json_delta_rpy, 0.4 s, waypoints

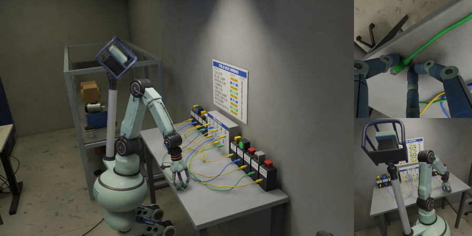R 123 -374 13, 2 -25 -97, 95 31 -6, 18, tips 0 -32 146, 5 8 143, -9 5 146. Base. Camera -473 -1588 937, 41 84 -37, 88 -46 -7

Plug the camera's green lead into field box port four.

{"arm": {"position": {"x": -0.8, "y": 0.7, "z": -5.5}, "rotation": {"roll": 0.4, "pitch": 0.2, "yaw": -0.1}, "grip": 0.12, "thumb": {"thumb_x": 0.0, "thumb_y": 3.1, "thumb_z": 1.0}, "index": {"index_x": 3.4, "index_y": -3.1, "index_z": 3.4}, "middle": {"middle_x": 4.6, "middle_y": -1.8, "middle_z": 0.6}}, "base": {"forward": 0.1, "left": 0.0, "turn_left": 0.0}}
